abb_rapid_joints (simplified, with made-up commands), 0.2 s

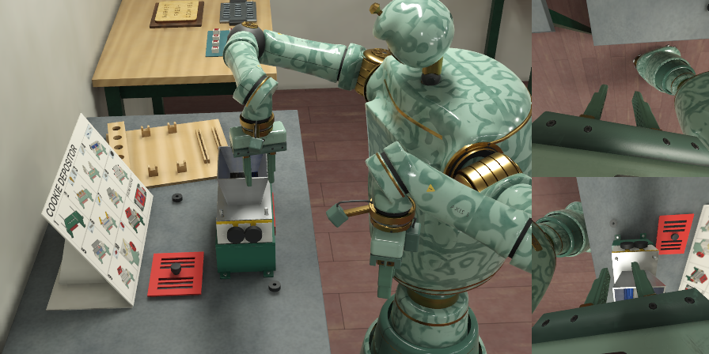R joints 110 31 -88 115 -114 114 -39, 398 -95 263, -1 0 -100, 100 -8 -1, 37. L joints 169 78 -134 130 164 -129 65, 312 348 327, -1 1 -100, -52 -85 0, 42. Torso joints 326. Base. Camera 733 1142 1125, -23 -80 -56, -96 29 -2
T_ROB_R: MoveAbsJ [110.1,31.3,-87.9,114.7,-113.6,114.1,-38.8], v10, fine, tool0;
T_ROB_R: g_MoveTo 37.0;
T_ROB_L: MoveAbsJ [169.0,77.8,-133.8,130.0,163.5,-129.3,64.9], v10, fine, tool0;
T_ROB_L: g_MoveTo 42.4;
Set_torso [325.5];
Set_base [0.0,0.0,0.0];

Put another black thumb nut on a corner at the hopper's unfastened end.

T_ROB_R: MoveAbsJ [109.2,25.2,-89.5,112.1,-113.0,110.6,-50.5], v200, fine, tool0;
T_ROB_L: MoveAbsJ [169.0,77.9,-133.8,129.9,163.5,-129.3,64.8], v10, fine, tool0;
Set_base [-0.1,-0.1,0.0];
